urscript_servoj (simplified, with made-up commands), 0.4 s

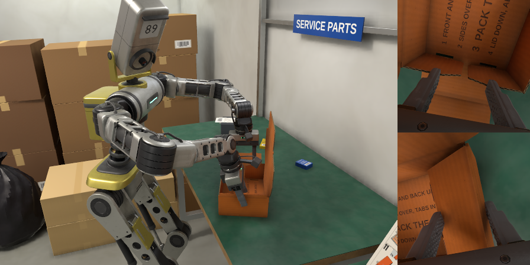R joints 89 47 -106 113 -111 61 70, 452 -145 864, 29 15 -94, 7 -99 -14, 57. L joints 79 28 -86 99 -101 89 -16, 436 75 884, 3 -1 -100, -100 -6 -3, 63. Torso joints 391. Base. Camera 522 -1091 1469, -20 91 -37, 98 21 -4
right: servoj([1.5559, 0.8151, -1.8458, 1.9755, -1.9367, 1.0666, 1.2231])
right: rq_move(124)
left: servoj([1.3807, 0.4844, -1.5053, 1.7275, -1.7656, 1.5550, -0.2710])
left: rq_move(110)
set_torso([0.391])
set_base([0.000, 0.000, 0.0000])

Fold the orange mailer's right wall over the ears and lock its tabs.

right: servoj([1.5213, 0.7139, -1.9791, 2.0389, -2.3464, 1.2463, 1.4670])
right: rq_move(162)
left: servoj([1.3693, 0.4817, -1.5166, 1.7230, -1.7734, 1.5476, -0.2719])
left: rq_move(108)
set_torso([0.390])
